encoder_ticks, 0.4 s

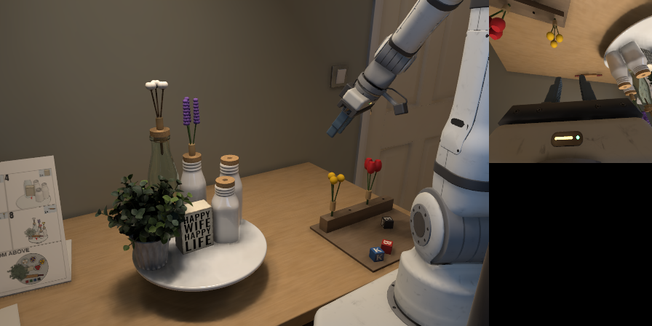R joints 31 -5 130 40 41 -78, 453 -126 314, 50 19 -84, -34 94 1, 34. Torso joints 561. Base. Camera -210 559 591, 79 -49 -37, -53 -85 0
2398,1989,3525,2499,2513,1161,34,561,0,0,2048

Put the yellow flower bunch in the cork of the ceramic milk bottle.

2570,2116,3566,2689,2553,726,34,561,0,0,2048
